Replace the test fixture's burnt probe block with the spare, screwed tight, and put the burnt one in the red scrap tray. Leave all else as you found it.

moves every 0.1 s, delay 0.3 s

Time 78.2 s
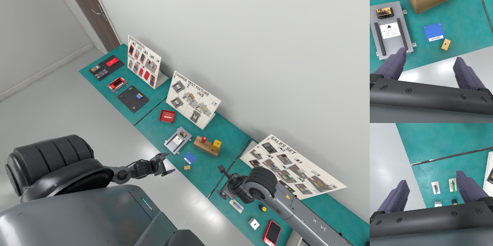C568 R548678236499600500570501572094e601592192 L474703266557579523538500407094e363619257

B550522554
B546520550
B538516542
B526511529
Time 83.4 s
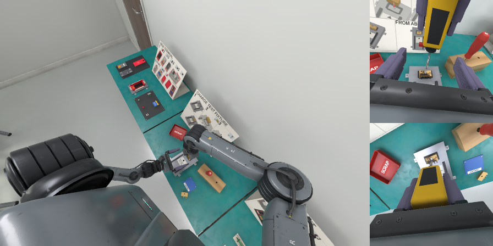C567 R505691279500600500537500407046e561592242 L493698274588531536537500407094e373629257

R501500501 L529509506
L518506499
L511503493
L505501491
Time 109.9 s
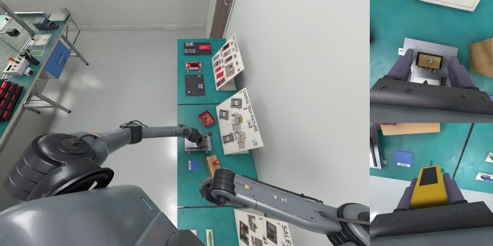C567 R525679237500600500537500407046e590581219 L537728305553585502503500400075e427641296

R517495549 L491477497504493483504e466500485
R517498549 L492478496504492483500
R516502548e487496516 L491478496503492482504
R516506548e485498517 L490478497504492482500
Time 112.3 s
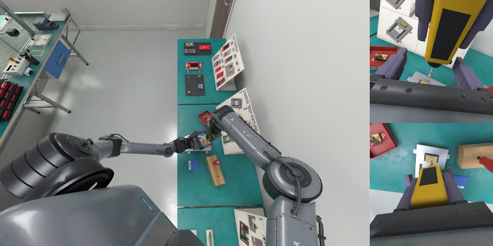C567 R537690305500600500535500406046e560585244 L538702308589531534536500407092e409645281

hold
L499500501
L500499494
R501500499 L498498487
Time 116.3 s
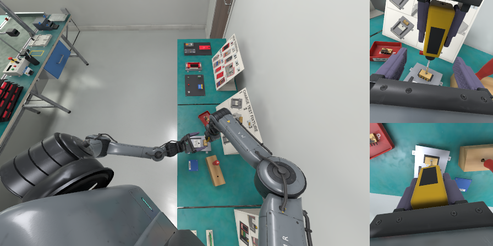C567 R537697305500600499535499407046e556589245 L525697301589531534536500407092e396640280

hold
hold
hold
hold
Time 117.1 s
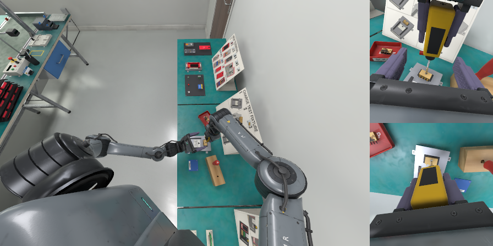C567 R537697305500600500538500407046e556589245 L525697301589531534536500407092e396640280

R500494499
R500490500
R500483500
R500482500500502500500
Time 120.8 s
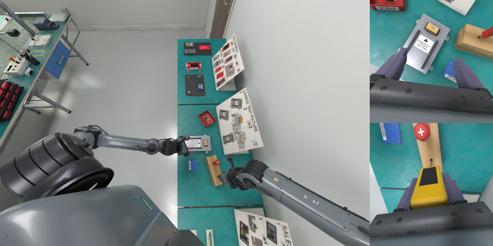C567 R552689245500600500597500525046e597574208 L506703293557579522536500407092e388633287

R500528500
R500526500
R500521500501500499529
R500512500
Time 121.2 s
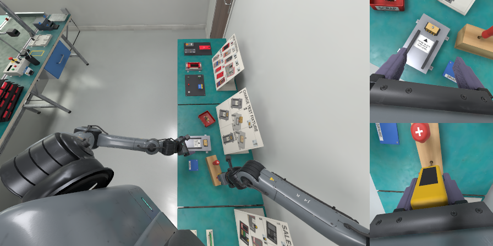C567 R552698245500600500597500525046e596583207 L506703293557579522536500407092e388633287

R500503500500500500500
hold
hold
hold
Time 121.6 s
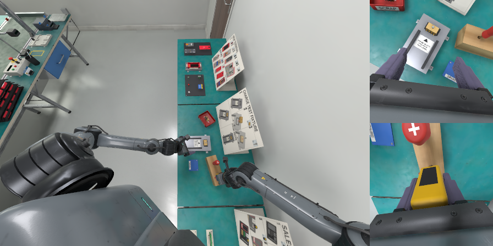C567 R551705245500600501597500525047e595587208 L506703293557579522536500407092e388633287

R501497500500500500505
R501485500
R500472500500500500509
R500460500
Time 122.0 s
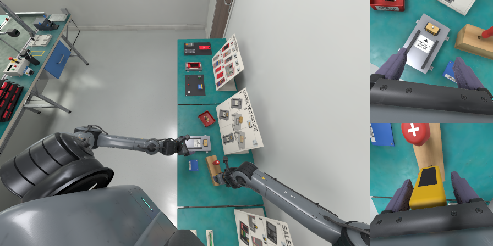C567 R551705245500600501597500525080e595587208 L506703293557579522536500407092e388633287

R500453500499500500505
R500457500
R500467500e504477497
R500482499e502485499
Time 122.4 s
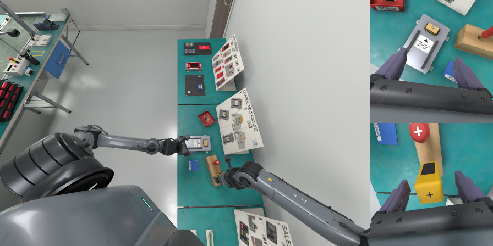C567 R552691245500600501597500525094e598577205 L506703293557579522536500407092e388633287

R500494500500500500500
L500500500
hold
hold
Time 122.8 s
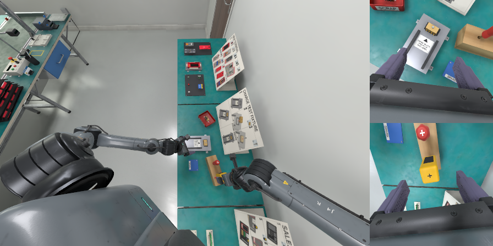C567 R552678245500600500597500525094e599570204 L506703293557579522536500407092e388633287

hold
hold
hold
hold
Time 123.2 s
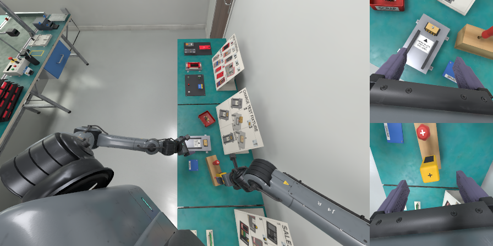C567 R552678245500600500597500525094e599570204 L506703293557579522536500407092e388633287

hold
hold
hold
hold
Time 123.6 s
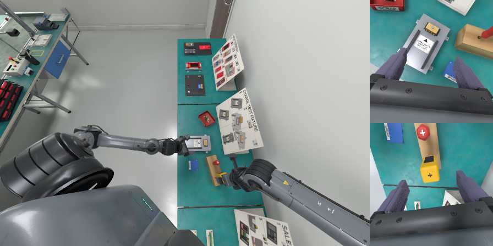C567 R552678245500600500597500525094e599570204 L506703293557579522536500407092e388633287

done
